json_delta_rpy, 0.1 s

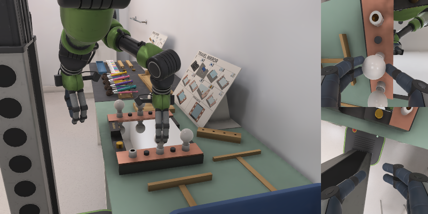R 54 -122 173, 0 0 -100, 34 -94 0, 31, tips 0 -24 145, 12 23 146, -12 23 146. L 311 -177 100, -6 -26 -96, 18 95 -26, 37, tips 0 27 145, 12 -27 146, -12 -27 146. Base. Camera 90 -908 505, 27 89 -37, 96 -28 3

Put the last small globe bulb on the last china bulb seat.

{"left": {"position": {"x": 0.8, "y": 0.1, "z": -0.1}, "rotation": {"roll": 0.1, "pitch": 0.0, "yaw": -12.2}, "grip": 0.18}}
